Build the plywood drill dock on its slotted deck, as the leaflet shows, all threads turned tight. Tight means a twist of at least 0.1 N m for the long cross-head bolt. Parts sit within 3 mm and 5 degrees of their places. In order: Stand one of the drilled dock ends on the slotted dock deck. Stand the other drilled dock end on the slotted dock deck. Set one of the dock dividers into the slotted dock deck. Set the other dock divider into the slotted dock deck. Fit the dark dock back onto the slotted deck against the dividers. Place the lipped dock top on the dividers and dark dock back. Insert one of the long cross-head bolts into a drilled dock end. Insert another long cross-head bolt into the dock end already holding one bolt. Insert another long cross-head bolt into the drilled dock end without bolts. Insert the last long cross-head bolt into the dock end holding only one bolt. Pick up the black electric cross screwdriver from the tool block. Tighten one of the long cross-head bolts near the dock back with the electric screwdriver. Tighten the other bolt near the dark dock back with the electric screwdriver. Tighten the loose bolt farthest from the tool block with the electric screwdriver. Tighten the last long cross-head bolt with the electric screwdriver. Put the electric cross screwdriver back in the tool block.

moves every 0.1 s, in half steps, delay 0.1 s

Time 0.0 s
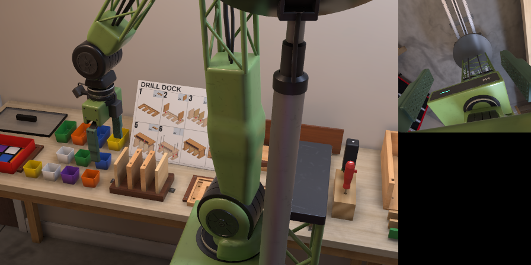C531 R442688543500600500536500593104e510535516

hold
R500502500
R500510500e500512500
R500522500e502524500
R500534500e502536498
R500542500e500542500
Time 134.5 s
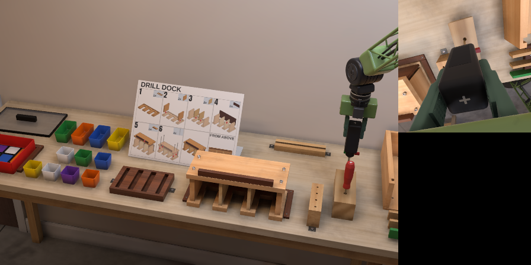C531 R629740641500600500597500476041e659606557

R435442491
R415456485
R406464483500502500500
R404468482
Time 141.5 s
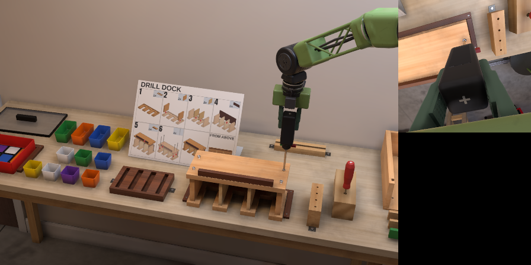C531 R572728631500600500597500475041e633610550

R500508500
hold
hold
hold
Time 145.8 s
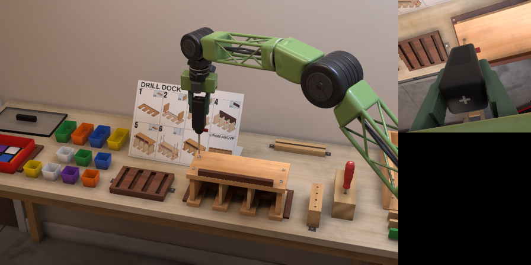C531 R501726650500600499597499474041e585653572

R502504500
R500506500
R500506500
R500506500
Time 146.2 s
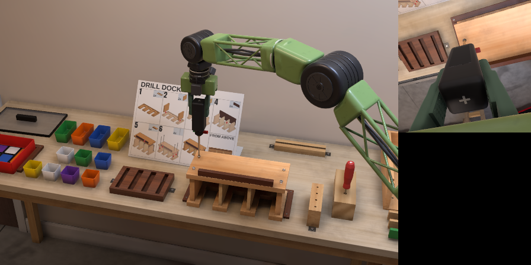C531 R501727650500600500597500474041e585653572

R500508500
R500510500
hold
R500510500
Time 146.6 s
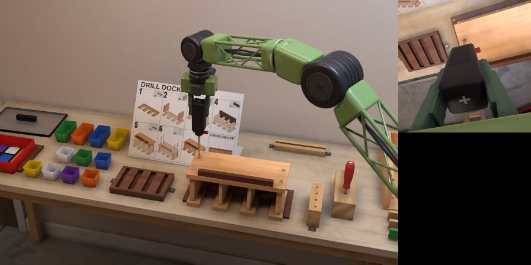C531 R501727650500600500597500474041e585653572

R500512500
hold
hold
hold
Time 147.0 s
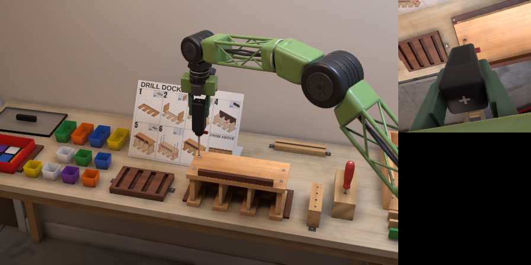C531 R501727650500600500597500474041e585653572

hold
hold
hold
hold
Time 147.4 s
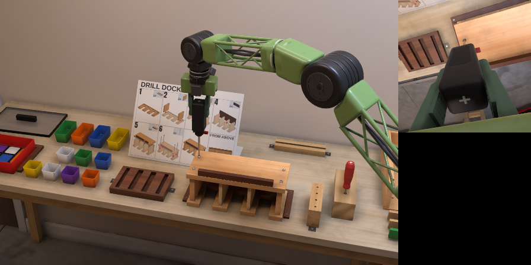C531 R501727650500600500597500474041e585653572

R500512500
hold
hold
hold
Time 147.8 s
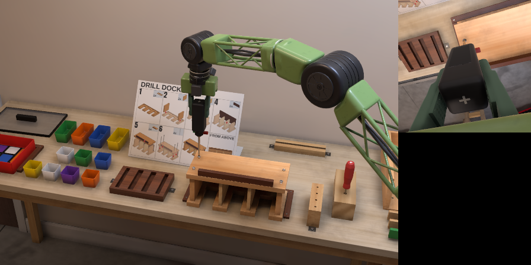C531 R501727650500600500597500474041e585653572

hold
hold
R500512500
hold
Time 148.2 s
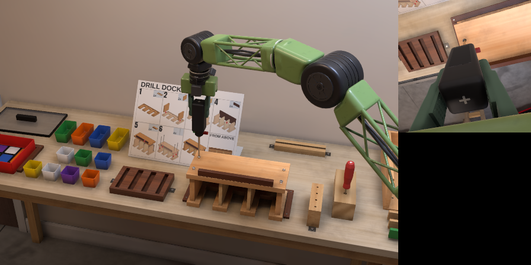C531 R501727650500600500597500474041e585653572

hold
hold
hold
hold
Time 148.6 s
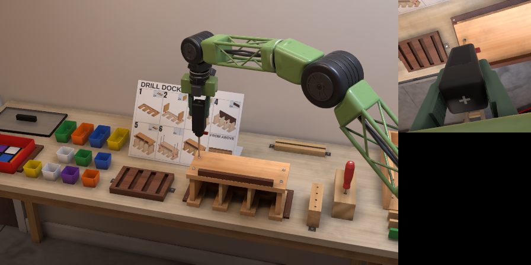C531 R501728650500600500597500474041e585653572

hold
hold
R500512500
hold
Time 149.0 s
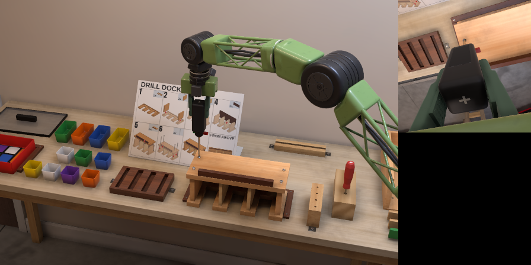C531 R501728650500600500597500474041e585653572

hold
hold
hold
hold
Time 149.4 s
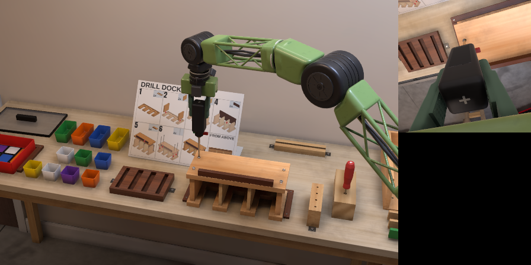C531 R501728650500600500597500474041e585653572

hold
hold
hold
R498510500
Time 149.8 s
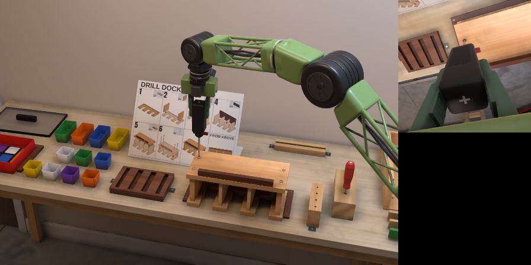C531 R501728650500600500597500474041e585653572

hold
hold
R500512500
hold
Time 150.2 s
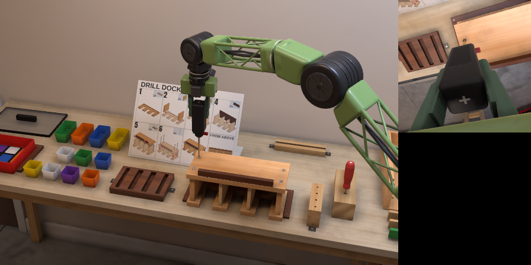C531 R501728650500600500597500475041e585653572

hold
hold
hold
hold
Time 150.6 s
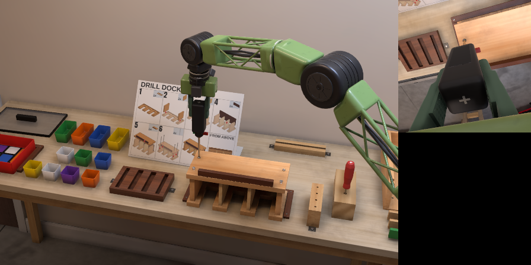C531 R501728650500600500597500476041e585653572

hold
R500510500
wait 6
R500504500498498500500
R500498500498492500500
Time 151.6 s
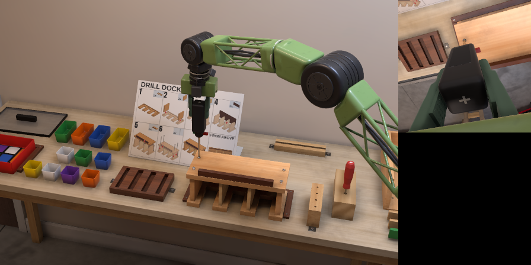C531 R501728650500600500597500476041e585653572

R500494500
R500488500500496500500
R500474498
R499462496
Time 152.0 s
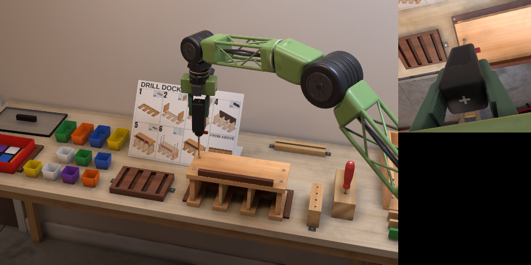C531 R501726650500600499598500480041e585653572

R495456485
R493464474500502500500
R488484457500504500500
R487506446500504500500
